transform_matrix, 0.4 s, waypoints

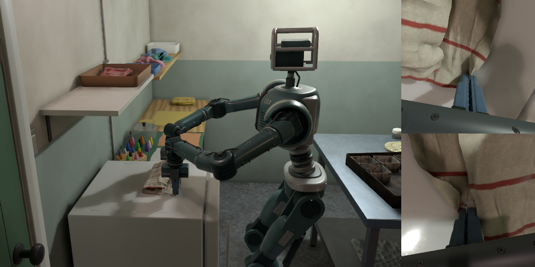R 537 16 14, 1 0 -100, 99 15 1, 2. L 491 200 13, 0 0 -100, -100 -8 0, 2. Base. Camera 203 1672 773, 12 -94 -32, -99 -12 0
right matrix: -0.149 0.989 0.006 0.537 0.989 0.149 0.000 0.016 -0.001 0.006 -1.000 0.014; gripper: 0.002
left matrix: 0.079 -0.997 -0.002 0.491 -0.997 -0.079 0.001 0.200 -0.001 0.002 -1.000 0.013; gripper: 0.002
base: 0.000 0.000 0.000

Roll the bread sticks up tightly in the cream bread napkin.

right matrix: -0.145 0.989 0.000 0.536 0.989 0.145 0.005 0.016 0.005 0.001 -1.000 0.011
left matrix: 0.077 -0.997 -0.006 0.493 -0.997 -0.077 0.006 0.201 -0.006 0.006 -1.000 0.011; gripper: 0.000
